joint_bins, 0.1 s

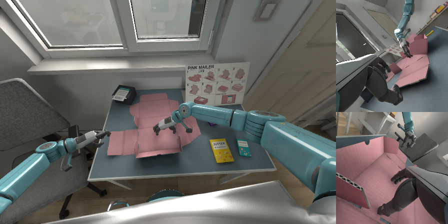R joints 56 23 -81 69 87 -42 -54, 465 -48 17, 2 0 -100, 9 100 0, 83, tips 15 -2 124, 21 95 126, 4 96 125. L joints 21 44 -35 63 141 -56 -113, 455 265 50, 27 -53 -81, -36 72 -59, 28, tips 17 -17 107, 16 -76 108, 6 -44 74. Torso joints 327. Base. Camera 133 -12 654, 60 -9 -80, -15 -99 0

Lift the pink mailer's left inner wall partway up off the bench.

128 128 128 128 128 128 128 232 128 128 128 128 128 128 128 128 128 129 125 128 123 127 127 126 72 128 128 128 128 128 128 128 128 128 128 128 128 128
